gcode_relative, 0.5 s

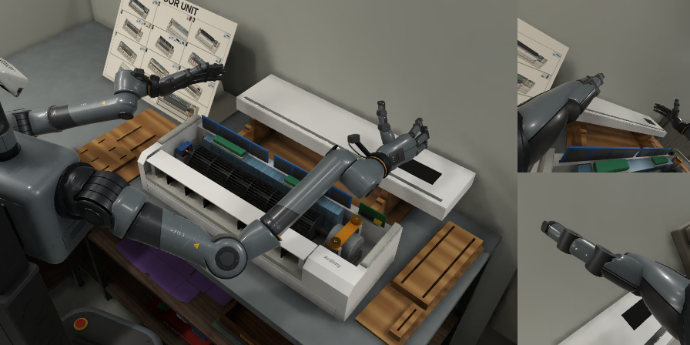R 583 -750 266, 92 26 -30, 35 -88 32, 65, tips 124 25 44, 29 106 123, 6 107 125, -18 107 121. L 552 -222 249, -15 -94 -29, -96 21 -19, 28, tips 58 -103 74, 33 -143 96, 6 -153 101, -22 -144 97. Base. Camera -554 -849 1165, 66 28 -69, 39 -92 0

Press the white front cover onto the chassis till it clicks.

T1 G91 G1 X-52.5 Y-101.3 Z-22.5 A16.9 B2.4 C-10.6 S64.9
T2 G91 G1 X105.6 Y-38.2 Z2.5 A-5.3 B19.6 C4.8 S28.1
